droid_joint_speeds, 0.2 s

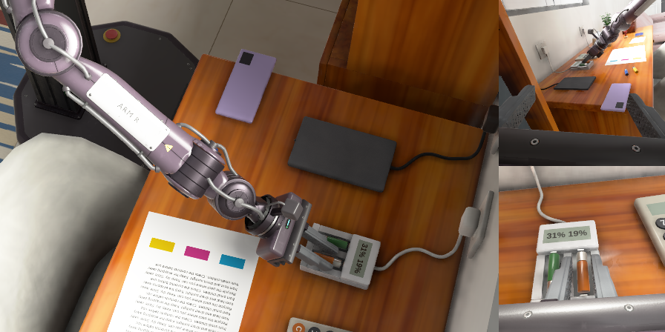R joints 33 42 -48 42 -9 3 -121, 677 -479 36, 81 -1 -59, -1 -100 0, 22. L joints 22 71 -80 110 19 32 -154, 393 107 190, 43 -90 -7, -86 -39 -33, 110. Torso joints 789. Camera 724 -1030 1333, -15 46 -88, 95 32 0

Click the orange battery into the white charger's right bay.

[-0.02, 0.07, 0.02, 0.13, -0.03, -0.06, 0.03, 0.75, 0.00, 0.00, 0.00, 0.00, 0.00, 0.00, 0.00, 0.00, 0.000]
